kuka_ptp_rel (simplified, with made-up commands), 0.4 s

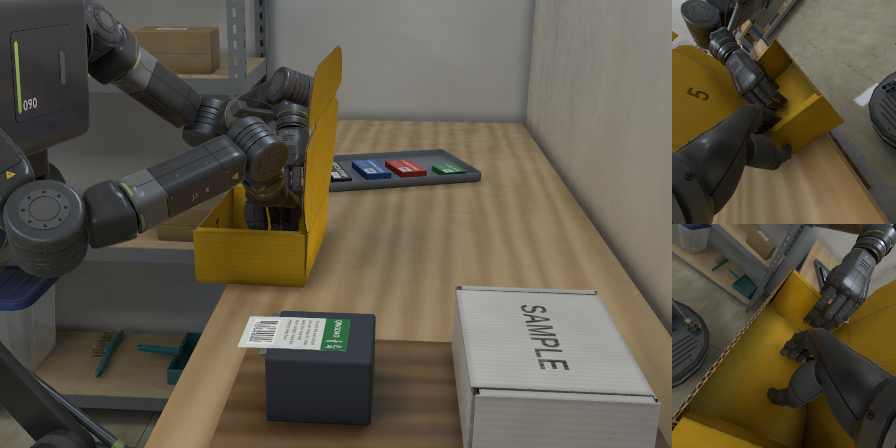R joints 56 19 -56 87 79 -79 -47, 448 12 837, 1 0 -100, -17 99 0, 58, tips 15 10 124, 21 82 125, 4 84 125, -13 86 121, -27 88 109. L joints 34 42 -26 109 78 -81 -44, 432 175 864, 11 -3 -99, -16 99 -5, 28, tips 15 -43 122, 21 -87 127, 4 -86 125, -13 -87 122, -28 -92 108. Torso joints 270. Base. Camera 890 -1153 1302, -25 91 -32, 96 27 1

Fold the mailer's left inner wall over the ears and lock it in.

R: GRIP(60.7)
L: PTP_REL {A1 0.16, A2 -0.03, A3 0.00, A4 0.08, A5 0.04, A6 -0.12, A7 0.19}
L: GRIP(9.6)
L: SET_thumb({thumb_x 0.2, thumb_y -5.0, thumb_z -2.3})
L: SET_index({index_x 0.2, index_y 5.8, index_z -1.1})
L: SET_middle({middle_x 0.0, middle_y 5.3, middle_z -0.3})
L: SET_ring({ring_x 0.0, ring_y 3.2, ring_z -0.8})
L: SET_little({little_x 0.1, little_y 4.1, little_z 1.8})
